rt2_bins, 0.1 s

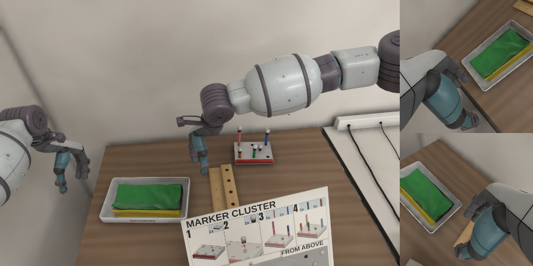R 639 135 250, -35 12 -93, 94 6 -34, 64, tips 21 16 153, 30 100 155, 6 101 155. L 685 534 252, -39 14 -91, -82 40 41, 74, tips 21 -11 153, 30 -105 154, 5 -105 155. Base. Camera 28 240 931, 73 -14 -66, -24 -97 -6

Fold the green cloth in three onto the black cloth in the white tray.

0 128 128 128 128 128 128 79 128 125 128 128 131 128 128 131 128 128 128 128 128 128 128 56 128 131 128 128 125 128 129 125 128 128 128 128
